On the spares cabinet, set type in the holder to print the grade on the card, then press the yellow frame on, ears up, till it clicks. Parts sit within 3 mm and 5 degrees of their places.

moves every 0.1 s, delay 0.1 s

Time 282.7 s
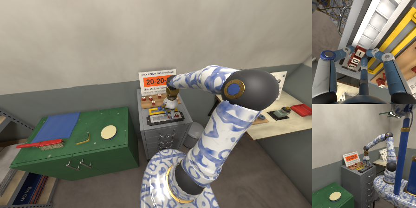C548 R522645356501600497484503599027t500464647i513507647m488508647e550541294 E490548

Rt500498500
hold
hold
R500492500
R500484502499498500500
R503481510500484501500
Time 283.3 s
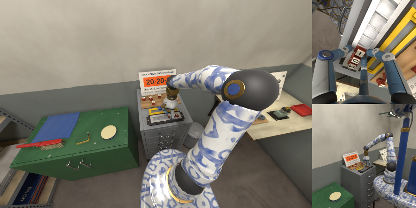C548 R522643356501600497484503599031t500460647i513508647m487508647e549541293 E490548

R505484520500469502500
R507492527500458501500e527517523
R507498531500452501500
R508501533501450501500
R508502532501451501500
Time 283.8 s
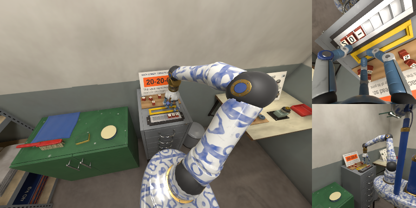C548 R525637367501600497432503573031t500460647i514508647m487508647e559547301 E490548

R507502532501451501500
R507502532501451501500e517530528
R508502532502450501500e514530527
R507501532502450501500e509529525
R507501532502451500500e504528524
